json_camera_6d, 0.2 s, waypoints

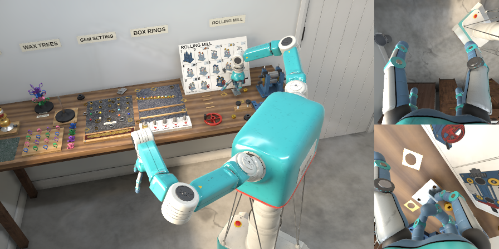R 304 -221 2042, 5 75 67, 95 -23 19, 68, tips 0 -99 105, 4 0 119, 0 -17 79, -10 0 121. L -145 208 1313, 4 74 67, 57 -57 59, 126, tips 0 73 123, 73 0 123, 0 -73 123, -73 0 123. Base. Camera 1252, -5 -74 -67
{"right": {"position": [0.304, -0.221, 2.042], "rotation": [-0.297, -0.626, 0.721, 0.954, -0.231, 0.193], "gripper": 0.068, "thumb": [0.000, -0.099, 0.105], "index": [0.004, 0.000, 0.119], "middle": [0.000, -0.017, 0.079], "ring": [-0.010, 0.000, 0.121]}, "left": {"position": [-0.145, 0.208, 1.313], "rotation": [-0.819, -0.357, 0.449, 0.572, -0.567, 0.593], "gripper": 0.126, "thumb": [0.000, 0.073, 0.123], "index": [0.073, 0.000, 0.123], "middle": [0.000, -0.073, 0.123], "ring": [-0.073, 0.000, 0.123]}, "base": [0.000, 0.000, 0.000]}

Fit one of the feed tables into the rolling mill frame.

{"right": {"position": [0.335, -0.275, 1.984], "rotation": [-0.059, -0.664, 0.746, 0.997, -0.074, 0.013], "gripper": 0.068, "thumb": [0.000, -0.100, 0.104], "index": [-0.012, 0.000, 0.107], "middle": [0.000, -0.018, 0.080], "ring": [0.009, 0.000, 0.108]}, "left": {"position": [-0.144, 0.209, 1.312], "rotation": [-0.819, -0.352, 0.454, 0.572, -0.571, 0.589], "gripper": 0.126, "thumb": [0.000, 0.073, 0.123], "index": [0.073, 0.000, 0.123], "middle": [0.000, -0.073, 0.123], "ring": [-0.073, 0.000, 0.123]}, "base": [0.000, 0.000, 0.000]}
